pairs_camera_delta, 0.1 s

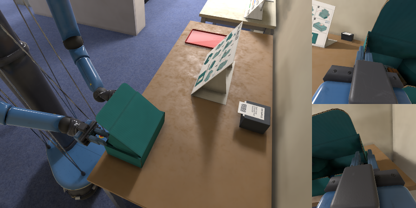R -198 137 718, 88 19 -44, -43 71 -55, 24. L -70 -12 842, 92 15 -35, -36 67 -65, 6. Base. Camera 1547, 0 -66 -75

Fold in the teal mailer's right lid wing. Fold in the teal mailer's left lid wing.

R: position x=-13 y=-1 z=-7 rotation rx=+3.0 ry=-7.1 rz=+4.8 | L: position x=+1 y=+1 z=+3 rotation rx=+0.2 ry=-0.9 rz=+0.7 grip=-6 | base forward=+0 left=+0 turn_left=+0.0
